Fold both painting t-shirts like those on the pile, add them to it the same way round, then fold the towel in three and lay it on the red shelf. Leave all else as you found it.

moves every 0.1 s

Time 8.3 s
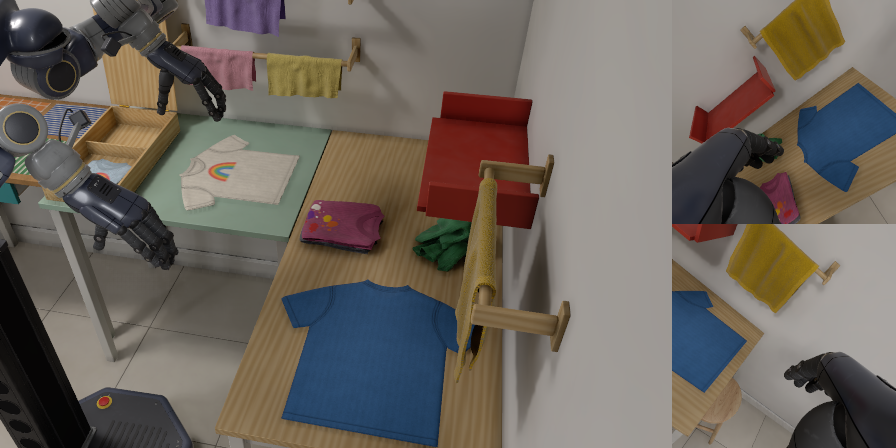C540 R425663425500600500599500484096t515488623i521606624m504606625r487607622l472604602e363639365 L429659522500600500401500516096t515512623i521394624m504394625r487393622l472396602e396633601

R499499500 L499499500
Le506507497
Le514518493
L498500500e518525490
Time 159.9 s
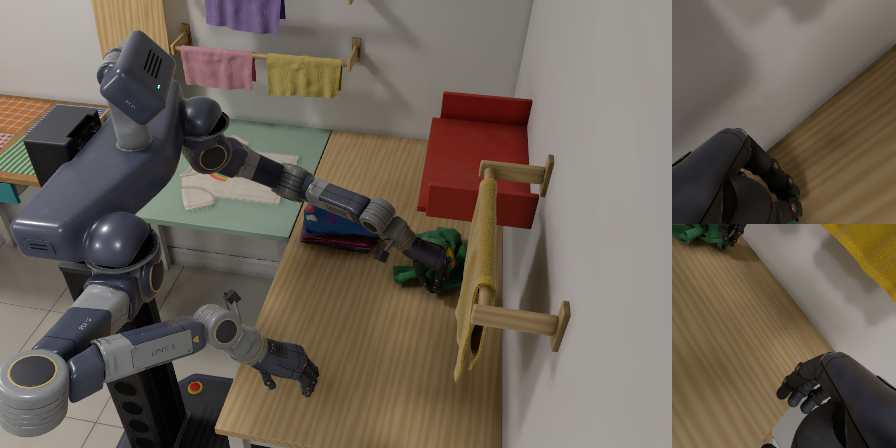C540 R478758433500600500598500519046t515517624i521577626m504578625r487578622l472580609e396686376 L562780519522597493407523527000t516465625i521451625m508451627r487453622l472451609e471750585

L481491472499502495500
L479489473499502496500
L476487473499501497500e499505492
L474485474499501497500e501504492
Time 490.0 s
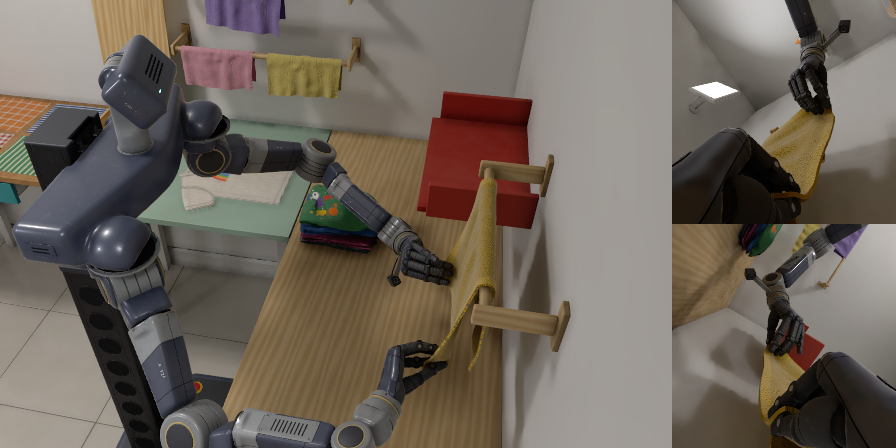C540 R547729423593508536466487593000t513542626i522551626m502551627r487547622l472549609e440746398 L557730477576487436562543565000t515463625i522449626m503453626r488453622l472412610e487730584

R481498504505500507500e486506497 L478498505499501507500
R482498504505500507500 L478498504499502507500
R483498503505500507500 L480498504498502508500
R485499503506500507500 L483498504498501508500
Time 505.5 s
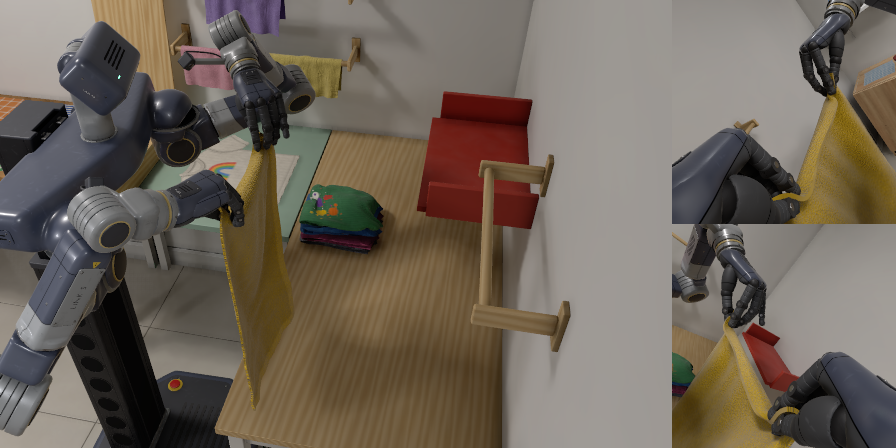C540 R457662445534587537558450564000t512543625i522551626m501551628r487547622l472549610e386689377 L466662499517591463462541583000t514462625i522449626m503453626r488453622l472412610e474681589

Re495497499 L499500501e501497504
Re496497500 Le500496504
Re496497500 Le499496504
R499499501e496496501 Le500497503
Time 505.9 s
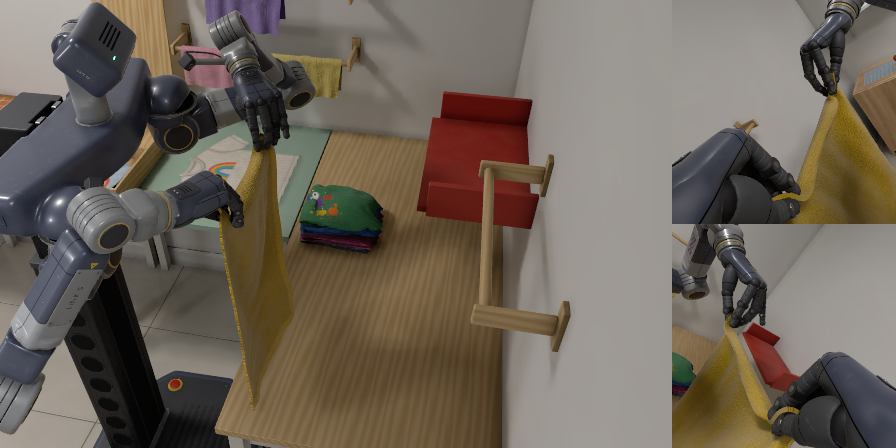C540 R457662445534587537558450564000t512543625i522551626m501551628r487547622l472549610e384688377 L466662499517591463462541583000t514462625i522449626m503453626r488453622l472412610e474679591

Re497495501 L499499502
Re498497501 Le499498502
R499499501 L499499501
hold
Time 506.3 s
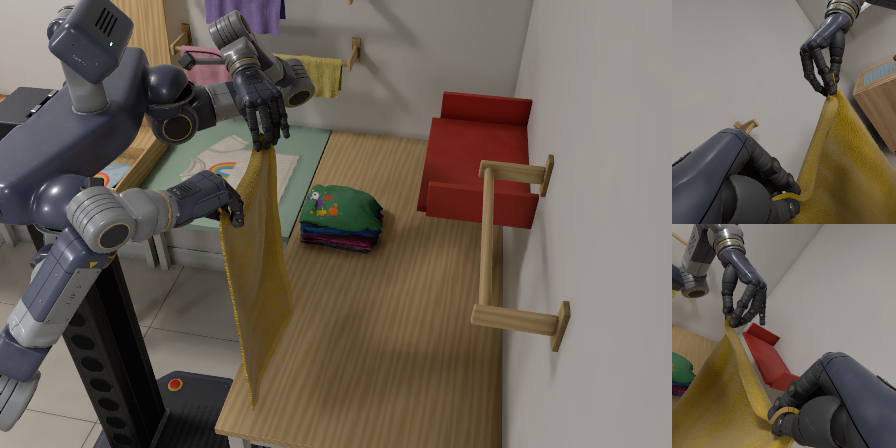C540 R457662445534587537558450564000t512543625i522551626m501551628r487547622l472549610e383687378 L466662499517591463462541583000t514462625i522449626m503453626r488453622l472412610e474679591

hold
hold
hold
hold
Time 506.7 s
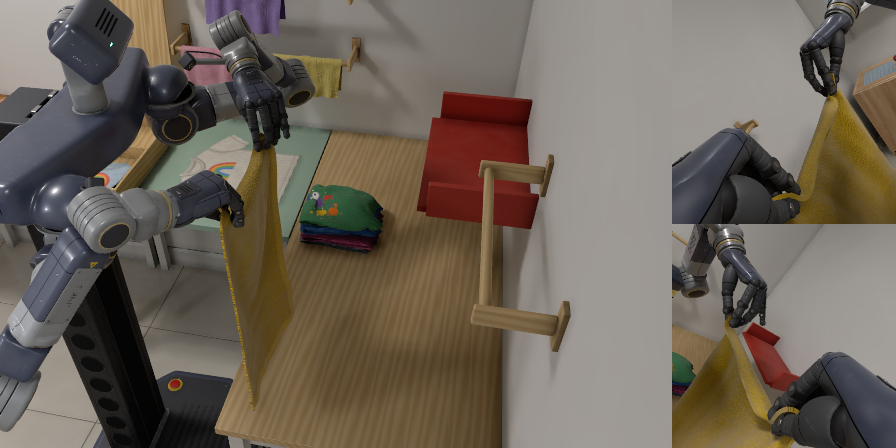C540 R457662445533587537558450564000t512543625i522551626m501551628r487547622l472549610e383687378 L466662499517591463462541583000t514462625i522449626m503453626r488453622l472412610e474679591

hold
hold
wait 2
R504503498 L504504500500499500500
R509508495500501499500 L509508498499498499500
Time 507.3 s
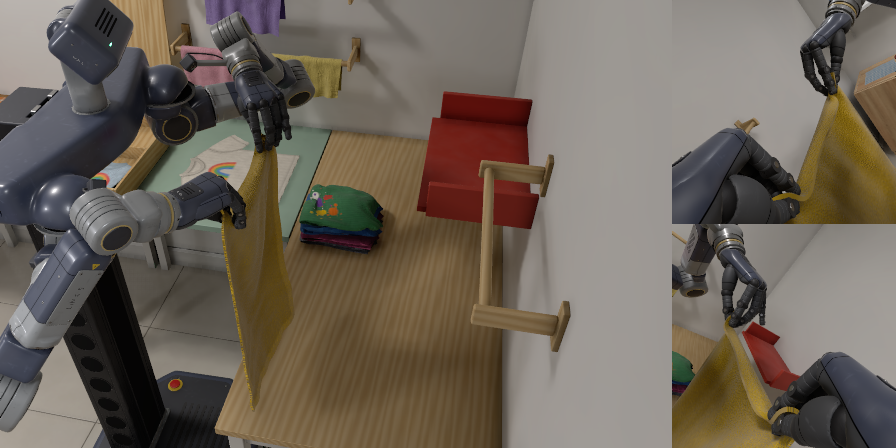C540 R458663444534587537558450564000t512543625i522551626m501551628r487547622l472549610e383687378 L467663498517591463462541583000t514462625i522449626m503453626r488453622l472412610e474679591

R512510494 L512510497498498499500
R512510494500502499500 L512511497499498499500
R512510494501502499500e500507501 L512511497499498499500
R512511494 L512511497498498499500
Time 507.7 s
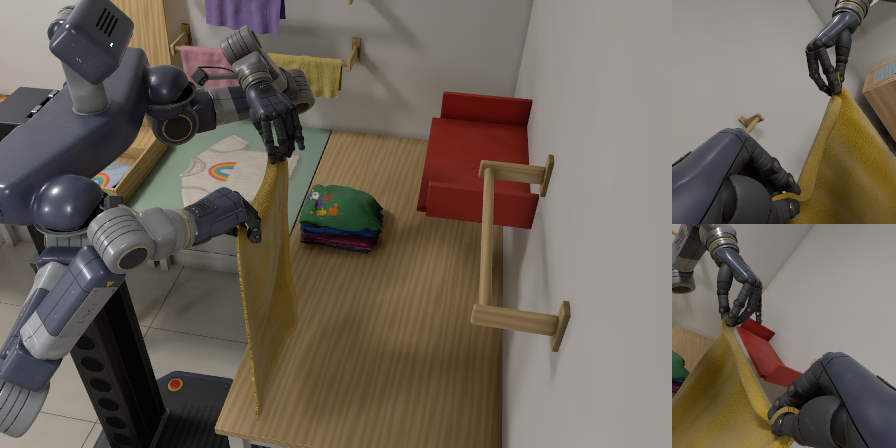C540 R465668441535586538559448562000t512543625i522551626m501551628r487547622l472549610e384692378 L473668496519590461460544581000t514462625i522449626m503452626r488453622l472412610e474685592

R512512494500502499500 L513512498498498499500
R513513495500502499500 L514513498499498499500
R515514495500502499500 L515514498499497499500
R516514495500503499500 L516515498498497498500
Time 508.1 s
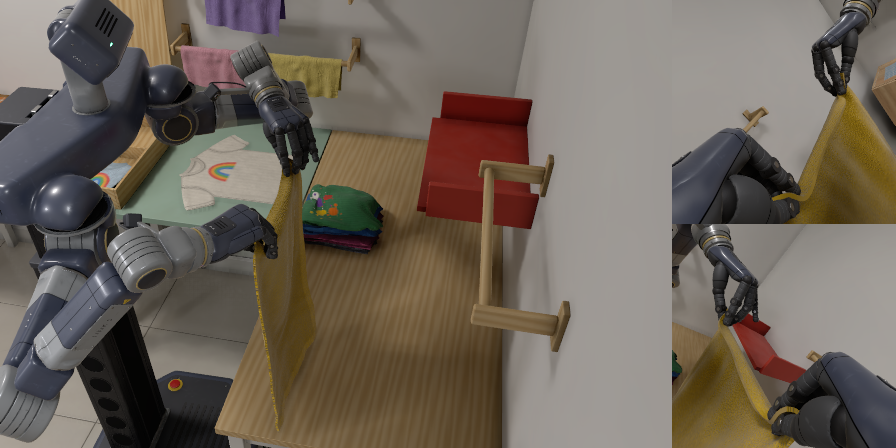C540 R471675439537585537560447560000t512543625i522551626m501551628r487547622l472549610e386697379 L480674494522589459458546578000t514462625i522449626m503452626r488453622l472412610e473693592

R517515496501503499500 L517516499498496498500e494518504
R517516497501503499500 L518517500498495498500e493517504
R518517497500503498500 L518518499498494498500e494519501
R519519497500503498500e504511503 L519520499498494498500e493520501
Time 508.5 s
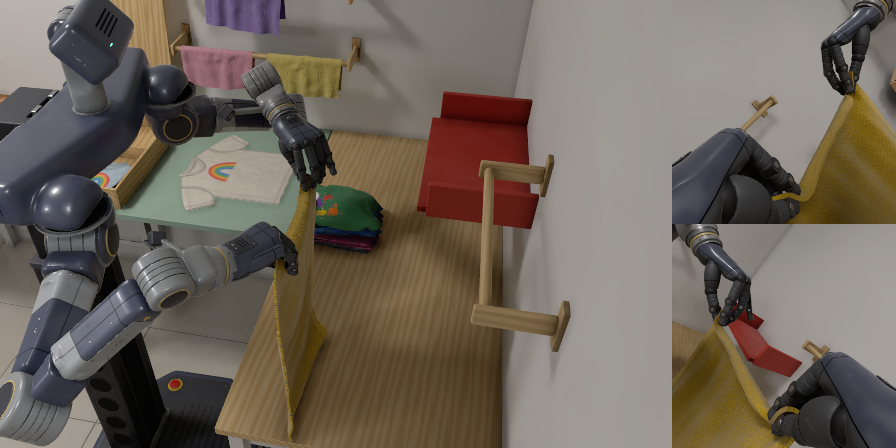C540 R480683437540584537561445557000t512543625i522551626m501551628r487547622l472549610e389702380 L489682493527587458454550573000t514462625i522449626m503452626r488453622l472412610e471701593

R520521496501504498500e503512504 L520521499498494498500
R520521496501504498500 L521522499498493498500
R520522496501504498500 L521523498497493497500
R521523496501504498500 L522524498497493497500
